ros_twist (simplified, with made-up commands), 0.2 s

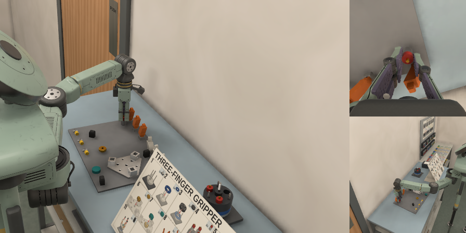R 695 449 56, 0 0 -100, 44 90 0, 20. Base. Camera -15 -936 1014, 49 70 -52, 84 -53 9

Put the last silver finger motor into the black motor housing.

twist: {linear: {x: -0.003, y: -0.008, z: 0.053}, angular: {x: 0.00, y: 0.00, z: 0.00}}
gripper: {position: 0.009}
cmd_vel: {linear: {x: 0.000, y: 0.000}, angular: {z: 0.00}}
